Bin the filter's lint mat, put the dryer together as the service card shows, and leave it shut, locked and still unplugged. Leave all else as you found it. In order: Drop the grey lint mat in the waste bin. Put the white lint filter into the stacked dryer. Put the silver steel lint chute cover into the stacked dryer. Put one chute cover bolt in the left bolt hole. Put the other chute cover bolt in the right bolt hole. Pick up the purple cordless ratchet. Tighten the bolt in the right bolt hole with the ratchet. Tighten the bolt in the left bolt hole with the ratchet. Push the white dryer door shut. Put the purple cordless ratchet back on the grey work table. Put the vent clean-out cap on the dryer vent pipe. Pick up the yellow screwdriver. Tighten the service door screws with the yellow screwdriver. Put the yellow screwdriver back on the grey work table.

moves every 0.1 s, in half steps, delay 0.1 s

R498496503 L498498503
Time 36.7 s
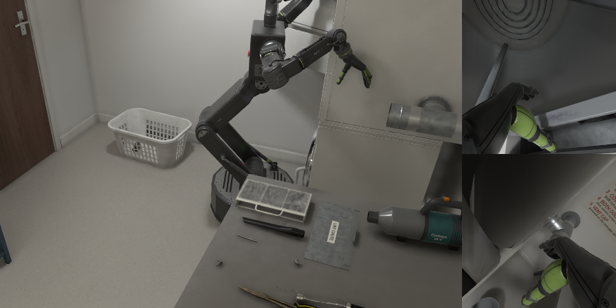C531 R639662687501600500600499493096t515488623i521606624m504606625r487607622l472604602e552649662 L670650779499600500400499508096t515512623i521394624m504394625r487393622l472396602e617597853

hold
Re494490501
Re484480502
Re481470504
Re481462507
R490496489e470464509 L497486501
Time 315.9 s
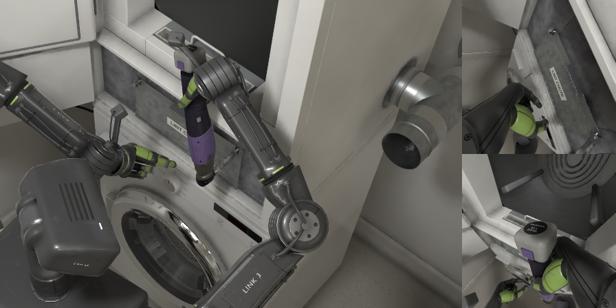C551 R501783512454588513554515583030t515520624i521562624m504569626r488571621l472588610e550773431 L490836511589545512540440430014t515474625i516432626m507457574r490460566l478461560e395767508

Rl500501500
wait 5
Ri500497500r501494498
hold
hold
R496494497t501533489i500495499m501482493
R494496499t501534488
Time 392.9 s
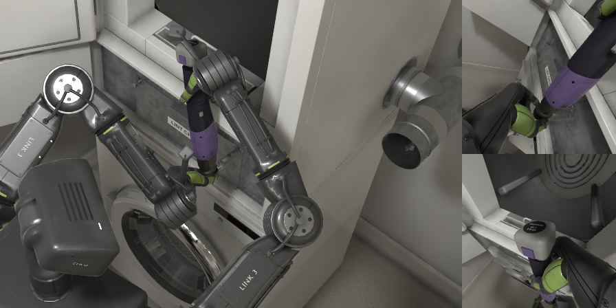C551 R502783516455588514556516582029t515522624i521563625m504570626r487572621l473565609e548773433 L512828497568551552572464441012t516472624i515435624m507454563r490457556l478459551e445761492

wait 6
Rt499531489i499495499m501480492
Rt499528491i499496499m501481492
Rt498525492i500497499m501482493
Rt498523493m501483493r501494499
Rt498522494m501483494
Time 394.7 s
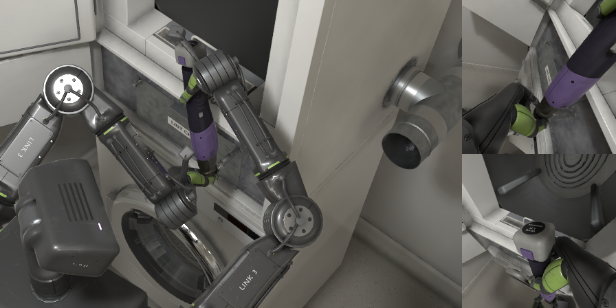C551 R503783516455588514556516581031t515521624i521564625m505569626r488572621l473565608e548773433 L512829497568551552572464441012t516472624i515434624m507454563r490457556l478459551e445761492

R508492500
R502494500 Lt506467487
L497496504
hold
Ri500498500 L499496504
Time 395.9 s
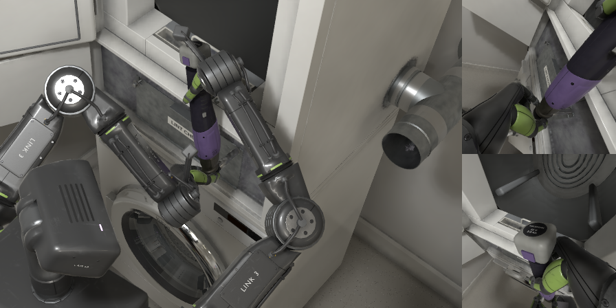C551 R504783516454588515557516581031t514520624i521564625m504569626r488572621l473565608e548773432 L513829498568551552572464441012t515471624i515434624m507454563r490457556l478459551e445762492

L501496506
R496494497 L499496504
R495494495 L496496501
R494494491 L494496497
R492494490 L493494495
R490492490 L489494492
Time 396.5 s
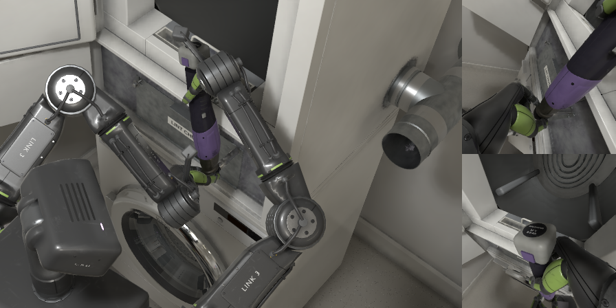C551 R503783516454588515557516581031t514520624i521564625m504569626r488572621l473565608e548773432 L513829498568551552572464441012t516472624i515434625m507454563r490457556l478459551e445761492

R492492490t501519496 L488494489
R493494493
hold
hold
R487494483 L486496487
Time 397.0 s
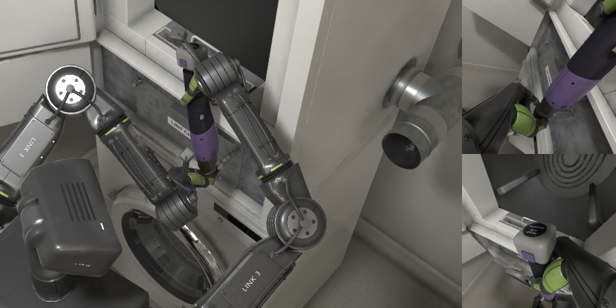C551 R503783515454588515556516581031t514520624i521564625m504569626r488572621l473565608e548773432 L512829497568551553572464441012t516471624i515434625m507454563r490457556l478459551e446761492

R475494471 L474496475
R472494466 L472494468
R476494469 L474494468
R486494479 L483496480
hold
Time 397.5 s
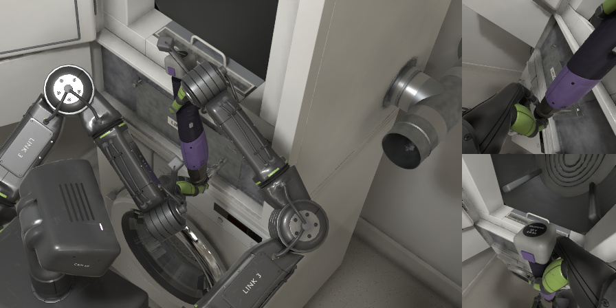C551 R497782508455588515556516581032t514520624i521564625m504569626r488572621l473565608e550773431 L506828490568551553572464441012t516471624i515434625m507454563r490457556l478459551e446760491

hold
hold
Rt502519496m500485495
hold
B500501500
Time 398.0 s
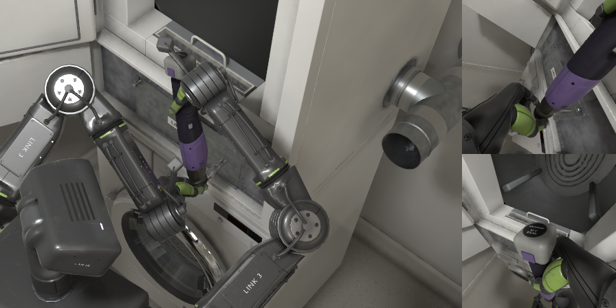C551 R497783508454588514556516581032t514520624i521564625m504569626r488572621l473565608e550773431 L506829490568551553573464441012t516471624i515434625m507454563r490457556l478459551e446760491

B501508500
B502521500
B503535500
B504546501
B505553501
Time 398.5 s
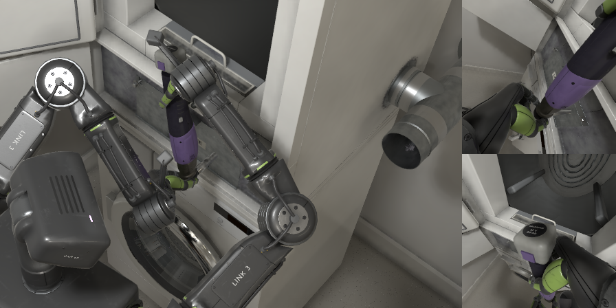C551 R487783516454588515556516581032t514520624i521564625m504569626r488572621l473565608e538772440 L496828498568551553573465441012t516471624i515434625m507454563r490457556l478459551e434760499

B506554501
B505549501
B504539501
B502526500
B501511500
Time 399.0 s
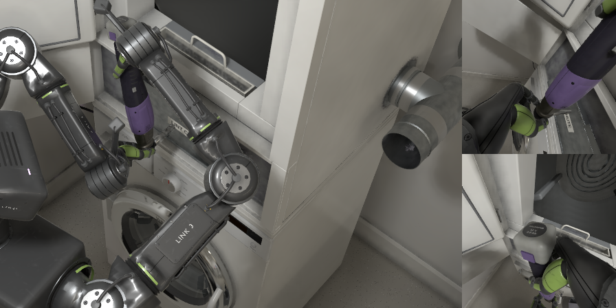C551 R466783532455588514556516581032t515520624i521564625m504569626r488572621l473565608e520773454 L475829514568551553573464442012t516471624i515434625m507454563r490457556l478459551e416760513

hold
hold
hold
hold
hold
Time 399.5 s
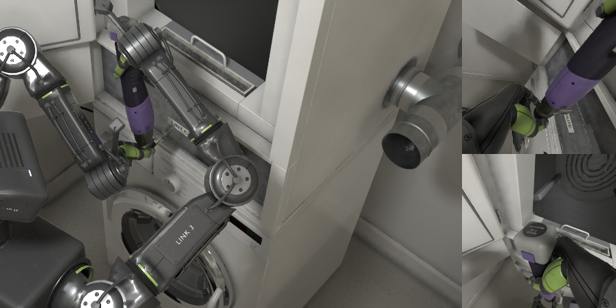C551 R467783531454588514556516581032t515520624i521564625m504569626r488572621l473565608e520773454 L476828513568551553573465441012t516471624i515434625m507454563r490457556l478459551e416760513

hold
hold
hold
Rt503520496
R498492498 L498498500500500500500
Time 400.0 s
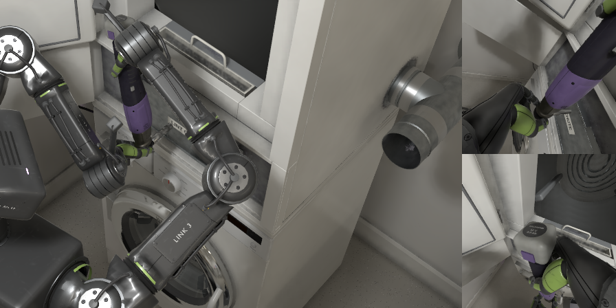C551 R467783531454588514556516581032t515520625i521564625m504569626r488572621l473565608e520773454 L476828513568551553573464441012t516471624i515434625m507454563r490457556l478459551e416760514

R498490498502500502500 L491498504503500505500
R496488497507500507500 L484496509506500509500t505468486
R499486496510500512500 L477496514508500512500
R501484496511500514500 L474496517509500514500
R501484496513500517500 L471496523513500519500
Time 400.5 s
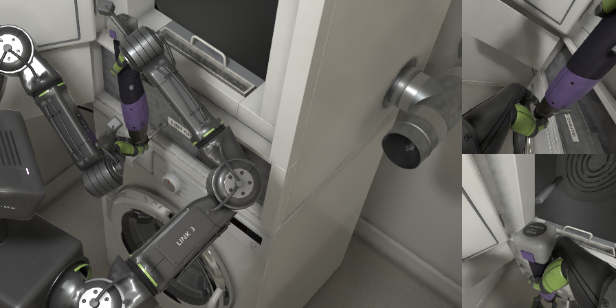C551 R467781532447582521554514583031t515520625i521564625m504569626r488572621l473565608e523776452 L472828517563553556575475439012t516471624i516434625m507454563r490457556l478459551e415759513

R501486496513500519500 L469496524514500521500
R503488496515502519500 L466494526514500521500
R503490496516500521500 L464494530516500523500
R503494494518500522500 L463494532516500523500
R505498497518500522500 L465496532516500523500
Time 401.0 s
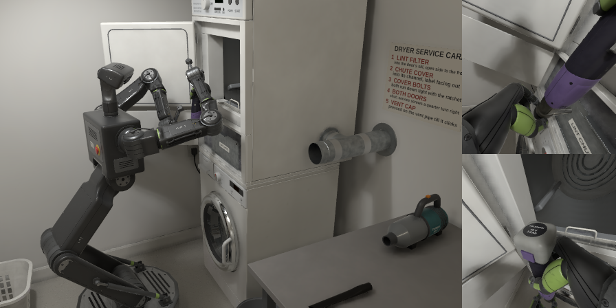C521 R451618757452566557582511556031t515520625i521564625m504569626r488572621l473565608e474625654 L444667752573558537545500411012t516471624i516434625m507454563r490457556l478459551e394595761

R503500497524500513500 L483494543524498515500
R504502499524500513500 L485494542524498515500
R506504499524498513500 L485494542524498515500
R506508499521498512500e506544474 L487496540522498514500
R504510501519500510500e504538481 L490496537521498512500e502500500
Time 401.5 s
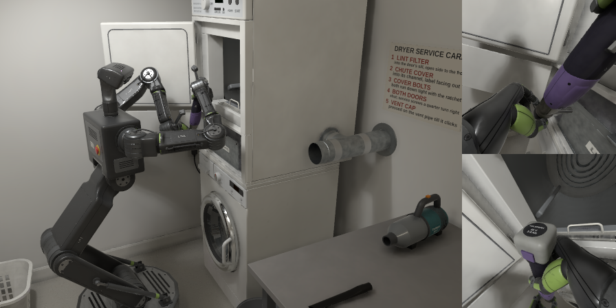C521 R454619757445545571581507559031t515520625i521564625m504569626r488572621l473565608e477638647 L440667764564558550544526414012t516471624i516434625m507454563r490457556l478459551e393594761

R505508503516500509500e501538485 L492496535519500512500e501498496
R505508503512500508500e500536492 L494496528514500509500
R502506502510500506500e500526490 L495494522512498508500
R500502500505498505500 L495494513
hold
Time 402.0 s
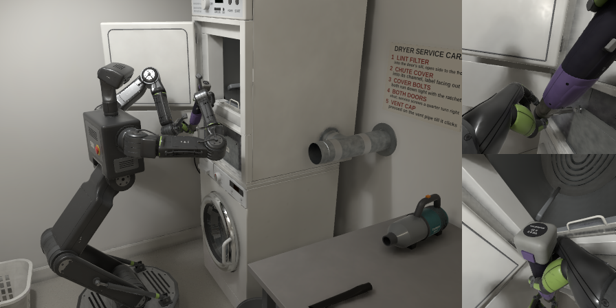C521 R455621758443531576580505559031t515520625i521564625m504569626r488572621l473565608e477646644 L439667772559556558542541419012t516471624i516434625m507454563r490457556l478459551e394594759

hold
R494496499498500498500
hold
hold
hold
R502500502t501519495 L504498501e500510508
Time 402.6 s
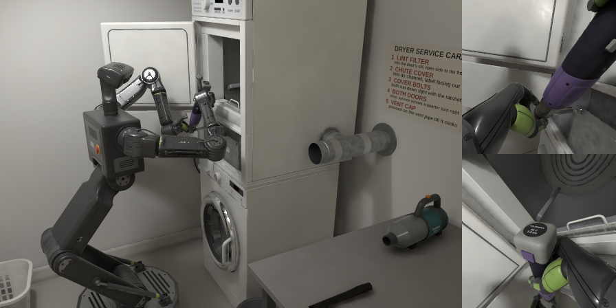C521 R455621758443531576581504559031t515520625i521564625m504569626r488572621l473565608e477646644 L439667772559556558542541419012t516471624i516434625m507454563r490457556l478459551e394594760

R509502502 L511500504e501516514
R513502503 L513502505
R511500504 L511500504
R504500501 L504498501
hold
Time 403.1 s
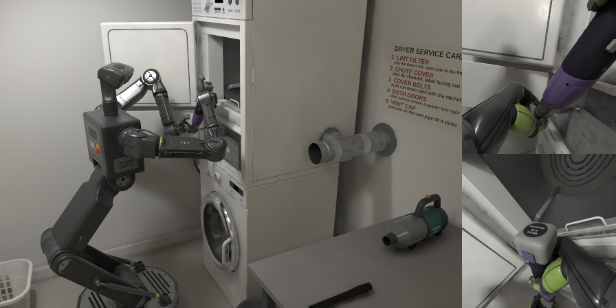C521 R459622759443531576581505559031t515520624i521564625m504569626r488572621l473565608e477647644 L442668773559556558542541419012t515471624i515434625m507454563r490457556l478459551e395597761

hold
hold
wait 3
R497496497 L498496498
R497496495 L499496496
hold
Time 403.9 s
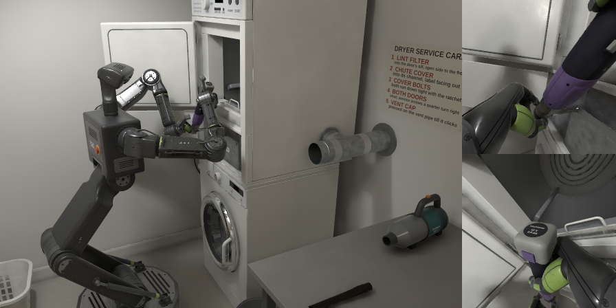C521 R459622759443531576581505559031t515520624i521564625m504569626r488572621l473565608e477647644 L443668772559556558542540419012t515472624i515434625m507454563r490457556l478459551e395597761

hold
L498494498
hold
hold
hold
hold
L498496500
hold
R496496499
L500496500
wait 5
L500496502
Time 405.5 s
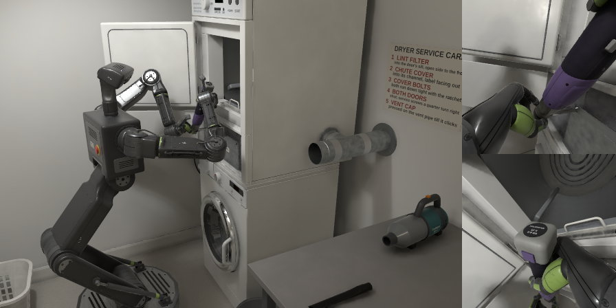C521 R459622758443531576581504559031t515520624i521564625m504569626r488572621l473565608e477647644 L443668772559556558542540419012t515471624i515434625m507454563r490457556l478459551e395597761

hold
L503496503t507467486
hold
hold
L505496503
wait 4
Rt503528492i499494499m501483493r500496499
Rt504535488i499490497m501481492r500495499
Rt504536488m501480492
Ri500493498r500494499
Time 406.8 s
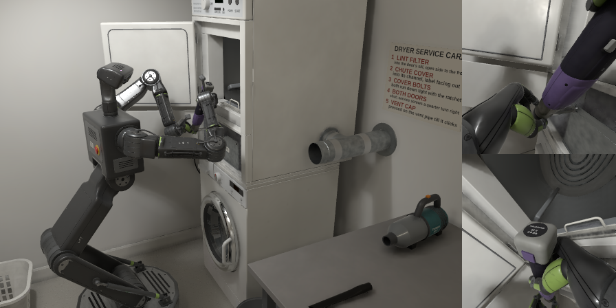C521 R459622759443531576581504559029t515521624i521561624m505569626r488572621l473565608e477647644 L443668772559556558542540419012t514471624i515434625m507454563r490457556l478459551e395597761

hold
hold
L505498503
hold
Lt509467486
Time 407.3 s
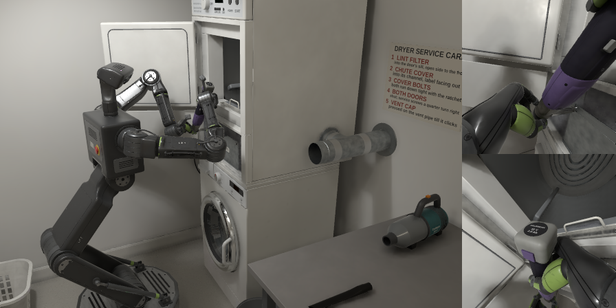C521 R459622759442531576580505559029t515521624i521561624m505569626r488572621l473565608e477647644 L443668773559556558542541419012t514471624i515434625m507455563r490457556l478459551e395597761

hold
hold
Ri499495499m500479491
L502496502
L502496502
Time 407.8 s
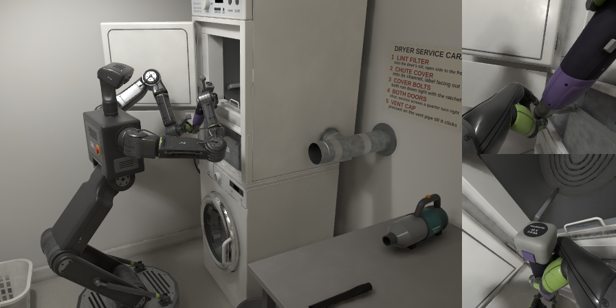C521 R459622759443531576581504559029t515522624i521562624m505570626r488572621l473565608e477647644 L444668773559556558542540419012t515471624i515434625m507455563r490457556l478459551e395597761

hold
R495496497 L500494500
R498496498 L500494500
L502494502
R498496498 L502494502
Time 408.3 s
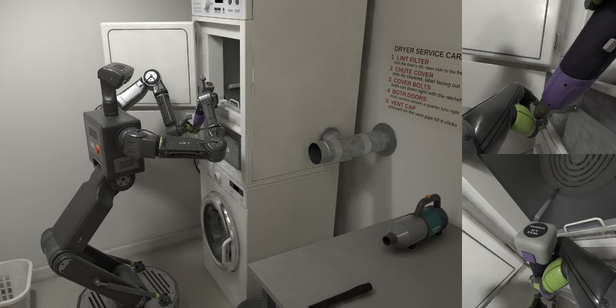C521 R460622759443531576581504559029t515522624i521562625m505570626r488572621l473565608e477647644 L445668773559556558542541419012t515471624i515434625m507455563r490457556l478459551e395597761

L502494502
hold
L502494502
hold
L502494502
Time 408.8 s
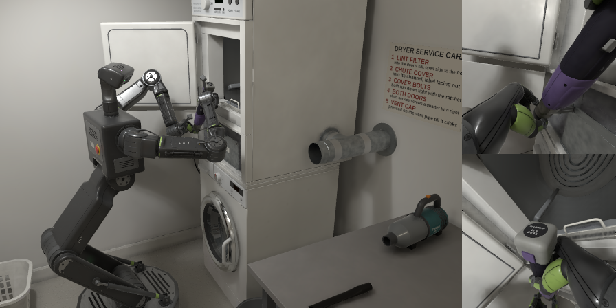C521 R460622759443531576581504559029t515522624i521562625m505570626r488573621l473565608e477647644 L445668774559556558542540419012t515471624i515434625m507455563r490457556l478459551e395597761

R493494497
L502492502
Rt505534488m499477490 L502492502
L502492502
L502492500
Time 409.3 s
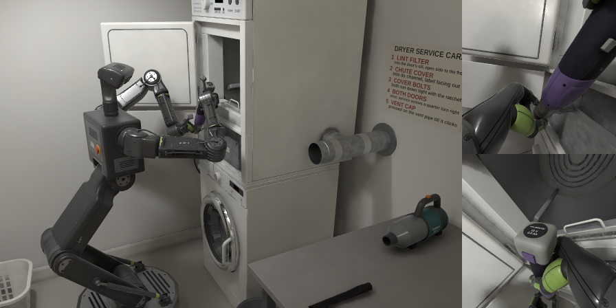C521 R460622759444531577581504558029t515522624i521562625m504570626r488573621l473566608e477647644 L446668774559556558542540419012t515471624i515434625m507455563r490457556l478459551e395597761

L502492500
L502492500
hold
Lt509467486i505529488
hold
